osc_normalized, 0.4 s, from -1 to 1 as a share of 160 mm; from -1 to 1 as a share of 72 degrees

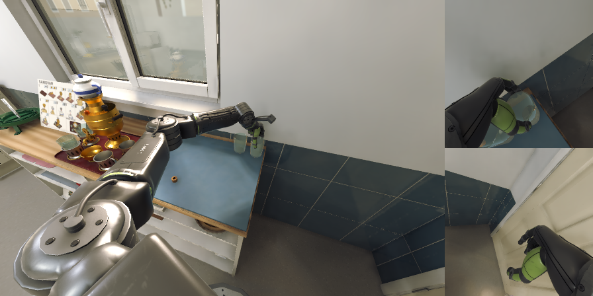R 341 -441 303, -1 -1 -100, 88 -48 0, 38, tips 15 10 124, 15 84 125, 6 43 74, -10 40 66, -22 39 60. L 670 270 92, 4 -19 -98, -99 -16 0, 60, tips 15 -8 124, 25 -83 125, 6 -83 125, -9 -40 59, -21 -40 53. Base. Head 37 40. Camera 90 50 552, 61 46 -65, 60 -80 0

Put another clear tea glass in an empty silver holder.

[0.000, 0.000, 0.000, 0.000, 0.000, 0.000, 0.21, 0.000, 0.000, 0.000, 0.000, 0.000, 0.000, 0.000, 0.000, 0.000, 0.000, 0.000, 0.000, 0.000, 0.000, 0.000, 0.002, 0.001, 0.059, 0.001, 0.001, -0.007, 0.06, 0.000, 0.000, 0.000, 0.000, 0.000, 0.000, 0.000, 0.000, 0.000, -0.006, -0.010, -0.013, -0.002, -0.006, -0.008, 0.000, 0.000, 0.000, 0.000, 0.000]
